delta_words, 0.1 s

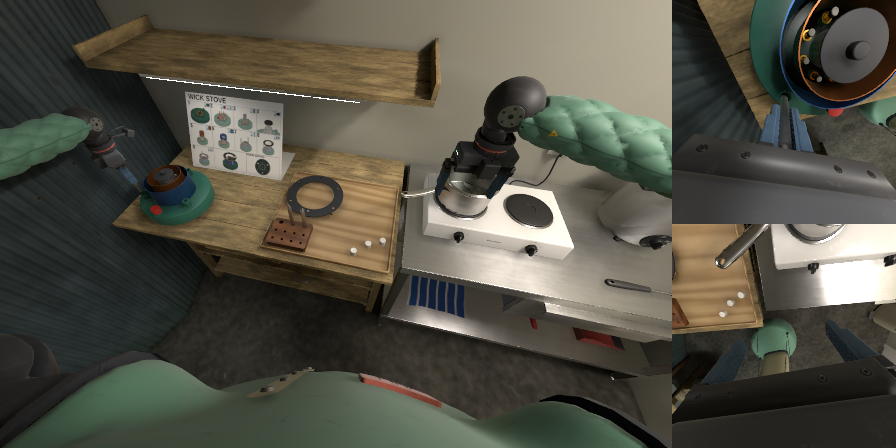R 307 431 424, 0 100 0, 100 0 -9, 110. L -714 606 654, 0 100 0, 73 0 -68, 13. Base. Camera 1556, 0 80 60, 100 0 0

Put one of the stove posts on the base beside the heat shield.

R near 1 tipaway 0 L down 2 tipaway 0 close 13 B500500500
